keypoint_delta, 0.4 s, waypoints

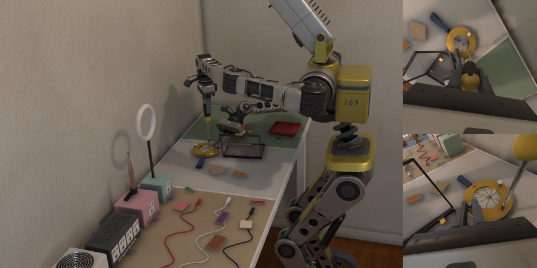R 0 910 1844, -61 50 -62, -72 -1 70, 13. L -34 762 1899, -1 100 0, -27 -1 96, 33. Base. Camera 949, -3 42 91, 100 8 0

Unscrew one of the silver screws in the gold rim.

R500506500493503510511504492 L497503502498500458506500542 B500500500
